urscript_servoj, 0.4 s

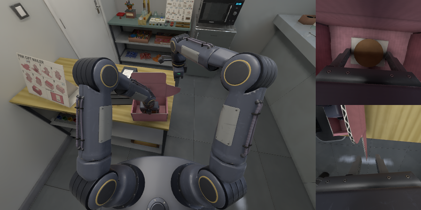R joints -17 42 2 67 -24 79 -65, 559 -110 234, 0 -5 -100, 100 -1 0, 36. L joints -25 52 -7 103 -43 26 56, 489 53 22, 22 0 -98, -2 -100 -1, 95. Torso joints 554. Base. Head 0 54. Camera 47 0 718, 58 0 -81, 0 -100 0
servoj([-0.3016, 0.7394, 0.0312, 1.1704, -0.4105, 1.3818, -1.1260]) # right
rq_move(171) # right
servoj([-0.4280, 0.9091, -0.1221, 1.7959, -0.7565, 0.4545, 0.9839]) # left
rq_move(34) # left
set_torso([0.554])
set_base([0.000, 0.000, 0.0000])
set_head([-0.0011, 0.9490])

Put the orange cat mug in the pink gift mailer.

servoj([-0.4246, 0.7334, -0.0381, 1.7968, -0.6709, 0.6405, 0.8862]) # left
set_head([-0.0019, 0.9467])
